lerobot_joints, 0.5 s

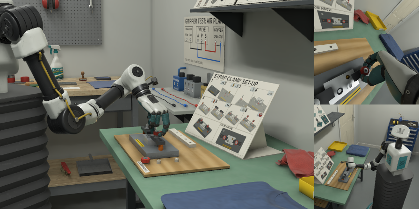R joints 14 10 98 -28 -108 79, 412 -394 94, 0 0 -100, -2 -100 0, 25, tips 15 25 125, 24 66 125, 6 66 126, -10 43 56, -22 42 51. Torso joints 437. Base. Camera -740 -1287 481, 77 60 -19, 61 -79 0
{"j1.pos": 14.1, "j2.pos": 10.4, "j3.pos": 97.6, "j4.pos": -28.5, "j5.pos": -108.4, "j6.pos": 78.6, "grip.pos": 26, "thumb_x.pos": 15.2, "thumb_y.pos": 25.4, "thumb_z.pos": 124.7, "index_x.pos": 24.1, "index_y.pos": 65.8, "index_z.pos": 125.2, "middle_x.pos": 6.0, "middle_y.pos": 65.5, "middle_z.pos": 125.6, "ring_x.pos": -10.4, "ring_y.pos": 42.5, "ring_z.pos": 56.0, "little_x.pos": -21.9, "little_y.pos": 41.7, "little_z.pos": 51.3, "t1.pos": 436.8, "forward.pos": 0.0, "left.pos": 0.0, "turn_left.pos": 0.0}

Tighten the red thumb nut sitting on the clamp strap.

{"j1.pos": 3.0, "j2.pos": 19.3, "j3.pos": 111.2, "j4.pos": -11.0, "j5.pos": -92.8, "j6.pos": 54.3, "grip.pos": 38, "thumb_x.pos": 15.1, "thumb_y.pos": 21.1, "thumb_z.pos": 124.7, "index_x.pos": 24.1, "index_y.pos": 72.4, "index_z.pos": 125.2, "middle_x.pos": 6.0, "middle_y.pos": 72.5, "middle_z.pos": 125.5, "ring_x.pos": -10.4, "ring_y.pos": 40.4, "ring_z.pos": 63.6, "little_x.pos": -20.8, "little_y.pos": 39.3, "little_z.pos": 57.6, "t1.pos": 436.8, "forward.pos": -0.1, "left.pos": 0.1, "turn_left.pos": 0.0}
